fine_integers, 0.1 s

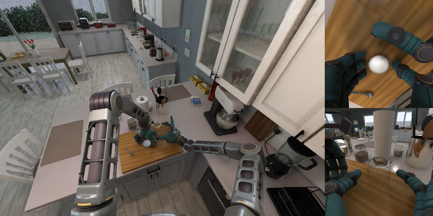R 870 44 100, 66 72 -21, 73 -68 0, 116, tips 0 -73 232, 37 164 207, 0 71 234, -37 164 207. L 733 160 60, 0 1 -100, -53 -85 -1, 86, tips 0 58 232, 37 -56 235, 0 -56 235, -37 -56 235. Camera 62 0 1116, 73 1 -68, 2 -100 0
86967,4369,9995,-19424,-8494,-15659,11606,0,-7324,23202,3685,16418,20667,0,7111,23438,-3685,16417,20668,73339,15967,6049,-30155,8592,-30,8565,0,5823,23191,3685,-5562,23472,0,-5572,23463,-3685,-5599,23465

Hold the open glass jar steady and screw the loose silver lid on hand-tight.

87013,4369,9945,-19426,-8487,-15656,11559,0,-7315,23213,3685,16411,20674,0,7137,23438,-3685,16410,20675,73341,16001,6081,-30150,8591,-7,8516,0,5826,23189,3685,-5619,23483,0,-5539,23460,-3685,-5619,23463
